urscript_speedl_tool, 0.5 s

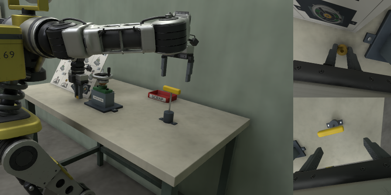R 124 174 869, 0 100 0, 75 0 -66, 104. L -332 363 1125, 0 100 0, 76 0 -65, 25. Base. Camera 388, 2 30 95, 100 -6 0

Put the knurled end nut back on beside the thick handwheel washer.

speedl(in_tool([0.000, 0.000, 0.000, 0.00, 0.00, 0.00]), a=5) # right
rq_move(13) # right
speedl(in_tool([0.010, 0.041, -0.192, 0.01, 0.00, -0.91]), a=5) # left
rq_move(255) # left
set_base([0.000, 0.000, 0.000])
